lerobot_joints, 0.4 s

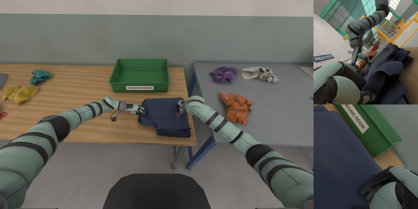R joints 33 30 -38 91 43 -75 55, 523 -142 52, 0 0 -100, 98 22 0, 19, tips 13 23 104, 18 54 105, 4 55 105. L joints 53 33 -73 47 -39 68 47, 503 85 50, 1 -56 -83, -1 83 -56, 0, tips 15 -39 104, 18 -50 107, 4 -42 104. Torso joints 324. Base. Head 0 48. Camera 98 0 649, 63 0 -78, 0 -100 0
{"right_j1.pos": 32.8, "right_j2.pos": 30.1, "right_j3.pos": -38.5, "right_j4.pos": 91.1, "right_j5.pos": 42.8, "right_j6.pos": -74.7, "right_j7.pos": 55.2, "right_grip.pos": 24, "right_thumb_x.pos": 13.0, "right_thumb_y.pos": 22.6, "right_thumb_z.pos": 104.3, "right_index_x.pos": 17.6, "right_index_y.pos": 54.0, "right_index_z.pos": 104.6, "right_middle_x.pos": 3.7, "right_middle_y.pos": 54.7, "right_middle_z.pos": 104.6, "left_j1.pos": 53.5, "left_j2.pos": 33.2, "left_j3.pos": -72.7, "left_j4.pos": 47.5, "left_j5.pos": -39.3, "left_j6.pos": 68.5, "left_j7.pos": 47.3, "left_grip.pos": 0, "left_thumb_x.pos": 14.6, "left_thumb_y.pos": -39.1, "left_thumb_z.pos": 104.0, "left_index_x.pos": 18.0, "left_index_y.pos": -49.5, "left_index_z.pos": 107.1, "left_middle_x.pos": 3.7, "left_middle_y.pos": -42.4, "left_middle_z.pos": 104.5, "t1.pos": 324.5, "forward.pos": 0.0, "left.pos": 0.0, "turn_left.pos": 0.0, "pan.pos": 0.0, "tilt.pos": 48.1}

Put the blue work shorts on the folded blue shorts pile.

{"right_j1.pos": 32.8, "right_j2.pos": 30.0, "right_j3.pos": -38.5, "right_j4.pos": 90.8, "right_j5.pos": 42.7, "right_j6.pos": -74.4, "right_j7.pos": 55.1, "right_grip.pos": 25, "right_thumb_x.pos": 13.2, "right_thumb_y.pos": 22.0, "right_thumb_z.pos": 104.6, "right_index_x.pos": 17.6, "right_index_y.pos": 54.5, "right_index_z.pos": 104.7, "right_middle_x.pos": 3.7, "right_middle_y.pos": 55.9, "right_middle_z.pos": 104.7, "left_j1.pos": 53.5, "left_j2.pos": 33.1, "left_j3.pos": -72.7, "left_j4.pos": 47.3, "left_j5.pos": -39.3, "left_j6.pos": 68.6, "left_j7.pos": 47.3, "left_grip.pos": 37, "left_thumb_x.pos": 12.1, "left_thumb_y.pos": -15.8, "left_thumb_z.pos": 104.3, "left_index_x.pos": 17.5, "left_index_y.pos": -60.0, "left_index_z.pos": 104.9, "left_middle_x.pos": 3.6, "left_middle_y.pos": -62.0, "left_middle_z.pos": 105.0, "t1.pos": 324.4, "forward.pos": 0.0, "left.pos": -0.2, "turn_left.pos": 0.0, "pan.pos": -0.1, "tilt.pos": 48.1}
